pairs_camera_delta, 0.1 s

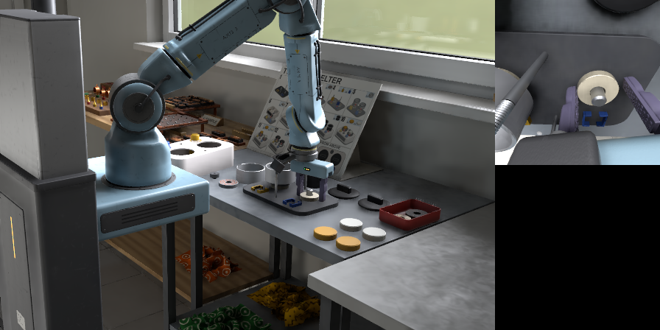R 139 67 1593, -2 95 30, 80 19 -57, 54. Base. Camera 556, 2 -96 -29

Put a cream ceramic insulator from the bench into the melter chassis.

position x=+0 y=-2 z=-1 grip=+7
